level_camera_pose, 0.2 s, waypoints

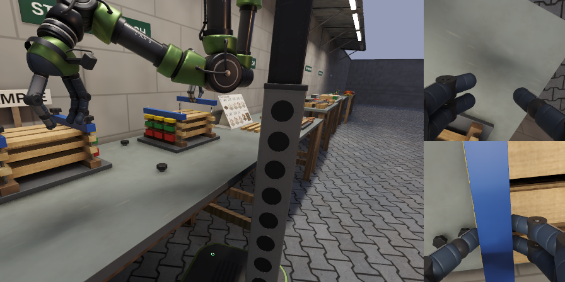R -88 130 1317, -2 100 -2, -59 -2 -80, 24, tips 0 -20 145, 12 21 147, -12 21 146. L -301 95 450, 0 100 0, -25 0 -97, 37, tips 0 28 145, 12 -26 146, -12 -27 147. Base. Camera 354, 1 28 96, 100 -4 0
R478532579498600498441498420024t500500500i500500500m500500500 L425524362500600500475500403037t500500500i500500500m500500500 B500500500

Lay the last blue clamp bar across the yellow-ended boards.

R477537577498600497441497419010t500520492i500482494m500483493 L425524362500600500476500403038i500501500
